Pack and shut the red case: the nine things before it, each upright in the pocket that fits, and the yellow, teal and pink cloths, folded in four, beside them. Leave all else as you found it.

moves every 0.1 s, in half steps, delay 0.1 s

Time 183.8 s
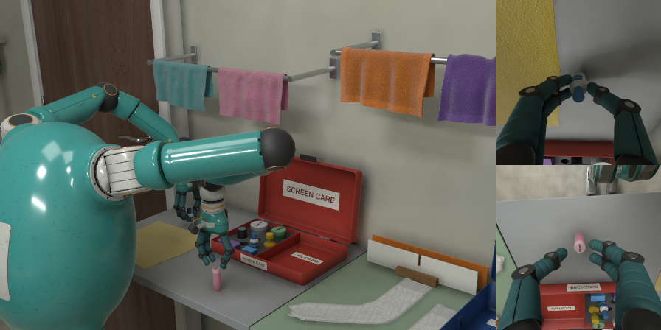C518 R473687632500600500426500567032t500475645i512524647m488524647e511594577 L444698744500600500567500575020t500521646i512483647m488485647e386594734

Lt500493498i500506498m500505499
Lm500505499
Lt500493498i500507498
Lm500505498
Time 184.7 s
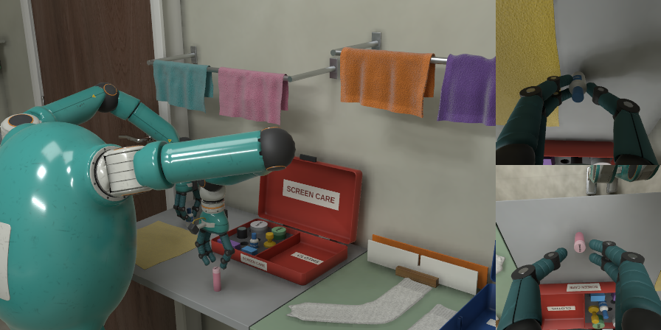C518 R473687632500600500426500567032t500475645i512524647m488524647e511594577 L444698744500600500567500575017t500519645i512484647m488485647e386594734

L502450499t500492497i500508497m500506498
L504436494498502501500
L520438477
L535458458t500491497
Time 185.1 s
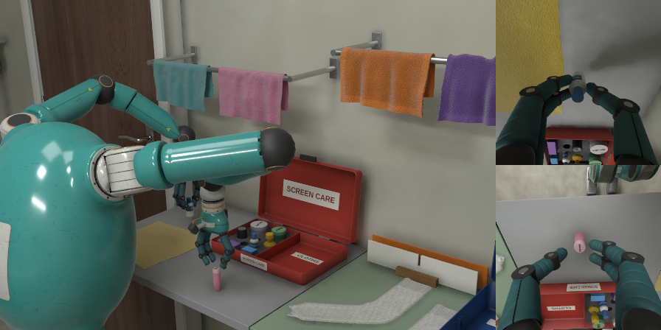C518 R473687632500600500426500567032t500475645i512524647m488524647e511594577 L445687743500600500567500574017t500519645i512484647m488485647e383588734

L549480446
L556494438
L555500436
L556500438
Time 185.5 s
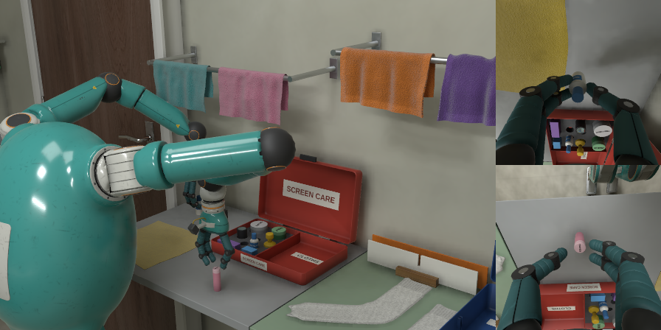C518 R473687631500600500426500567032t500475645i512524647m488524647e511594577 L454683732500600500567500574017t500519645i512484647m488485647e391586728

L556500438
L555502436
L555502436
L553500437
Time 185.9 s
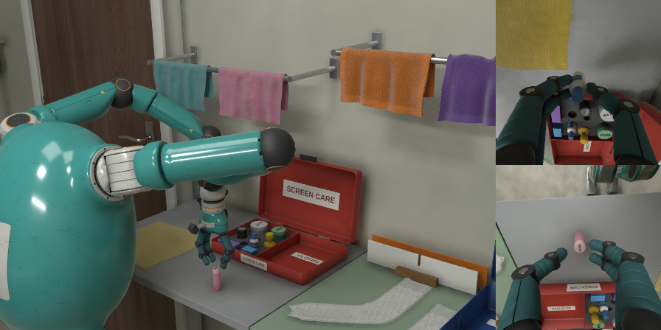C518 R473687632500600500426500567032t500475645i512524647m488524647e511594577 L467683717500600500567500574017t500519645i512484647m488485647e401589720

L554500439
L554502439
L554504439
L555508441
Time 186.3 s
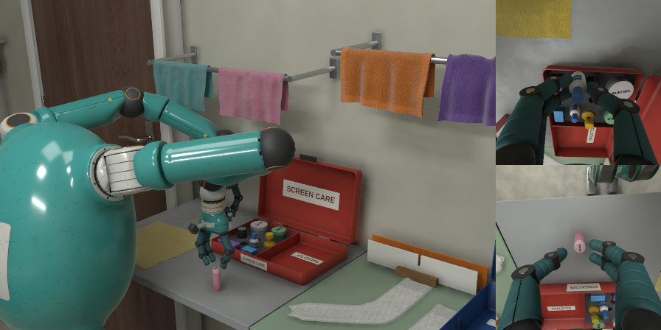C518 R473687632500600500426500567032t500475645i512524647m488524647e511594577 L480684704500600500567500574017t500519645i512484647m488485647e411594709

L549522451
L538534465
L521536480
L506528495
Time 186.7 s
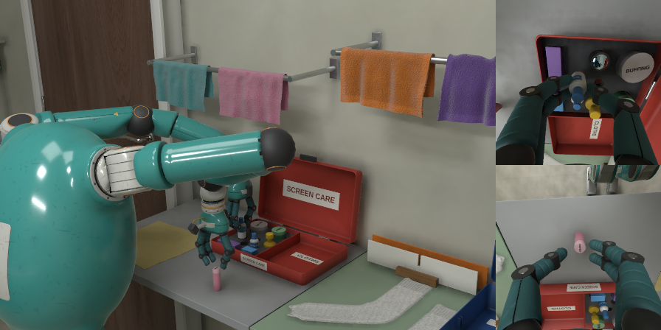C518 R473687631500600500426500567032t500475645i512524647m488524647e511594577 L489689694500600500568500574017t500519645i512484647m488485647e419605696

L501516502
hold
hold
L500500500500498500500
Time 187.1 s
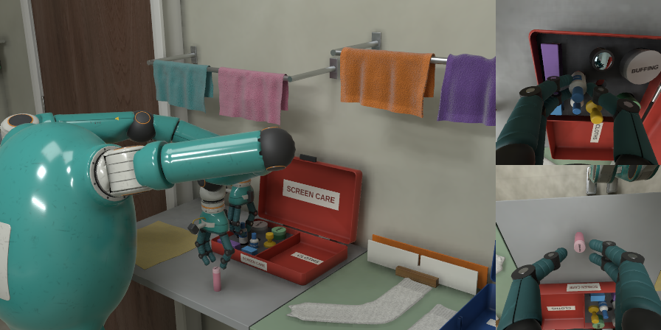C518 R473687632500600500426500567032t500475645i512524647m488524647e511594577 L490692694500600500568500574017t500519645i512484647m488485647e419608694

hold
hold
L501500502
L503502501
L504504500
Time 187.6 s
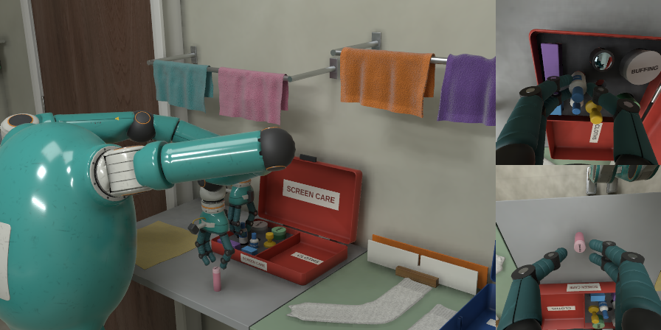C518 R473687632500600500426500567032t500475645i512524647m488524647e511594577 L490692694500600500567500574017t500519645i512484647m488485647e419609694

L503508501
L500510500
L500510500
L500510500
